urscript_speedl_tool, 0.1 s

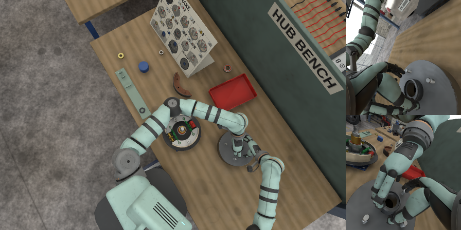R 350 1127 52, -24 97 -2, -9 0 100, 70, tips 12 -2 105, 20 81 105, 5 80 105. L 313 1127 59, 24 97 3, -9 0 100, 71, tips 12 2 104, 20 -81 105, 5 -81 105. Base. Camera 1235, 0 98 19, 100 0 0

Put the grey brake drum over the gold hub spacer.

speedl(in_tool([0.000, 0.015, 0.004, 0.00, 0.00, 0.00]), a=5) # right
rq_move(36) # right
set_thumb([0.000, 0.000, 0.000]) # right
set_index([0.000, 0.000, 0.000]) # right
set_middle([0.000, 0.000, 0.000]) # right
speedl(in_tool([-0.003, -0.013, 0.004, 0.00, 0.00, 0.00]), a=5) # left
rq_move(31) # left
set_thumb([0.000, 0.000, 0.000]) # left
set_index([0.000, 0.000, 0.000]) # left
set_middle([0.000, 0.000, 0.000]) # left
set_base([0.000, 0.000, 0.00])
